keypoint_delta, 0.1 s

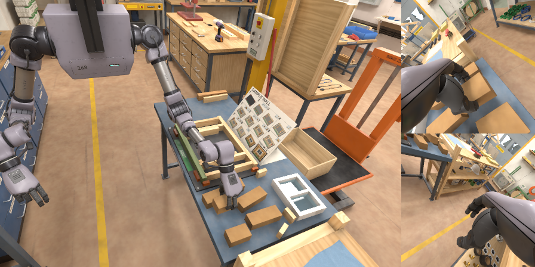R -537 734 475, 0 100 0, 79 0 -61, 59, tips 15 10 124, 24 84 125, 5 83 125, -11 40 66, -27 38 59. L 167 801 536, 0 100 0, -39 0 92, 50, tips 15 -14 124, 23 -79 125, 5 -79 125, -11 -40 59, -27 -38 54. Base. Camera 894, 5 64 77, 100 -8 0

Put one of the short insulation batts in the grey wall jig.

R500500501496500502503500496t500500500i500500500m500500500r500500500l500500500 L494480524501500484500500517t501484498i499508499m500510498r500499498l500499498 B500500500
